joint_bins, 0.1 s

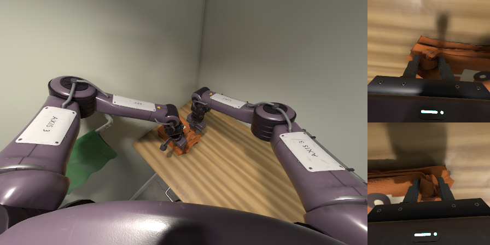R joints 77 3 -103 49 -69 0 -4, 572 -21 505, 2 5 -100, -62 -78 -5, 39. L joints 89 22 -120 95 -53 -8 123, 461 65 505, 10 -8 -99, 62 78 0, 41. Torso joints 849. Base. Head 5 52. Camera 132 8 1153, 61 5 -79, 9 -100 0

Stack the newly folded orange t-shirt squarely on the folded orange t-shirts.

127 129 128 129 129 127 128 105 127 126 126 127 130 128 129 109 131 128 128 128 128 128
